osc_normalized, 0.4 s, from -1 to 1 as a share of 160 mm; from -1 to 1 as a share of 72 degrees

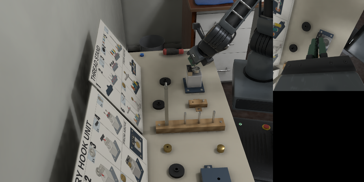R 358 250 141, 43 -43 -79, -72 -70 -1, 8. Base. Camera 289 1244 807, 24 -74 -63, -97 -24 -8

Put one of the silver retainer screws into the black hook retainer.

[0.133, -0.153, -0.044, 0.000, 0.000, 0.000, 1.00, 0.000, 0.000, 0.000]
